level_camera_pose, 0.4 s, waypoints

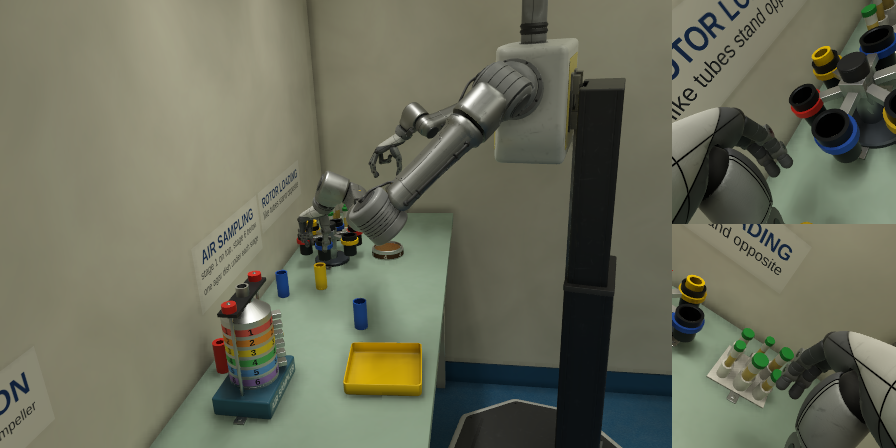R 147 537 2026, 1 100 -1, -95 1 30, 64, tips 12 11 134, 26 91 136, 7 91 136, -11 43 71. L -106 636 1617, 0 100 0, 68 0 -73, 57, tips 13 -14 134, 26 -87 135, 7 -88 135, -11 -43 71. Base. Camera 1589, -3 33 94, 100 8 0
R537634756501600499405501530064t500500500i500500500m500500500r500500500 L473659654500600500568500427057t500500500i500500500m500500500r500500500 B500500500

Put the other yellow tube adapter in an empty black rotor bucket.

R537634757501600499405501530064r500500499 L474666646500600500569500427057m500501500 B500499500
